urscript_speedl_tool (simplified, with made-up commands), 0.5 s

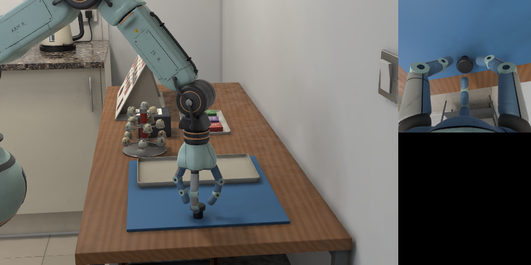R -9 588 1328, 0 100 -1, 80 -1 -60, 50, tips 0 -33 146, 29 17 147, -29 16 147. Base. Camera 637, 0 30 95, 100 1 0

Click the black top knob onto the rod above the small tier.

speedl(in_tool([0.000, 0.000, 0.016, 0.00, 0.00, -0.01]), a=5)
rq_move(226)
set_thumb([0.000, 0.040, -0.009])
set_index([-0.043, -0.025, -0.013])
set_middle([0.043, -0.025, -0.013])
set_base([0.000, 0.000, 0.000])
